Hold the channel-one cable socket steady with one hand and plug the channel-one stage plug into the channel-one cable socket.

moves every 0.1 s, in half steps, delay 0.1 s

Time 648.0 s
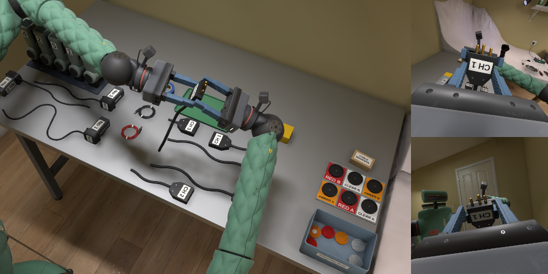C554 R504693424414454522528494596069e507754298 L503700425595516474473505404054e357700522

R501500496
R515508492
R534518488 L498498498502500500500
R548532488499500494500 L498504502503500504500e501482496
R549544494496500487500 L497510510504500513500e493464495
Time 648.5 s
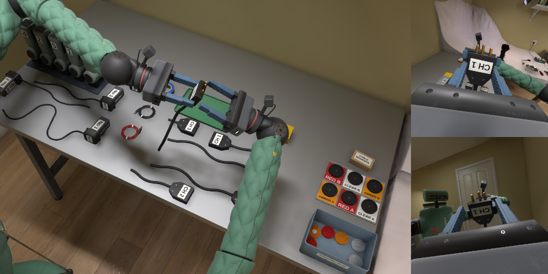C554 R509696422414455522528494596069e506754298 L503700425595516475473505404054e357700522

R538554503493502479500 L493520521507502523500e485448492
R521558511490504470500 L490530529510502532500
R510560515486504466500e505462525 L490536531512502536500
R510562517486504464500e505458527 L492538533511502538500
R510562519487504462500 L492544533511502538500
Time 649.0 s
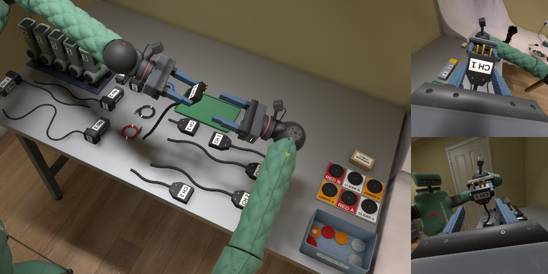C554 R516711425406477527529496596069e507748301 L502707432588540475471506405054e351686520

R512564520487504462500 L491548535511500538500
R512562520484502464500 L492550533511502538500e522476487
R510564519484502464500 L492552533511502538500e528484487
R510562519487504462500 L492556533511502538500e536492488
R512562516487504462500 L494562533511502538500e544500489
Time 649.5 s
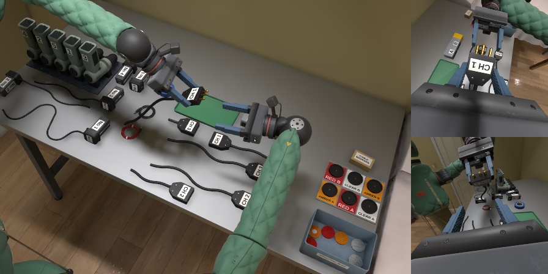C554 R519727430405508530530498595069e508739305 L500719441572566478467504406054e352677517

R514562516487504462500 L496564534511502538500e550502488
R514564518487504462500 L496570534513502538500e554504487
R514562518486504464500 L496572532514502536500e558506485
R516560518486504464500 L496572532512502536500e563510484
R516560516486504464500 L496578532512500536500e567512482
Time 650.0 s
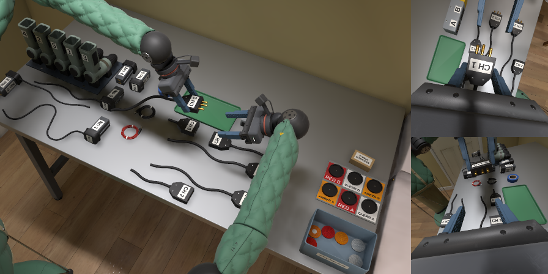C554 R524746436416545530533500594069e508731308 L499740451542589486464502407054e361676514

R516560516486504464500 L498578528510500534500e569516481
R516560516487504462500 L503580521509502525500e567522482
R516560516487504462500 L507580511506502519500e562530486
R516558514486504464500 L508568503505500509500e550530490
R516554514486504466500 L509554495e539530493
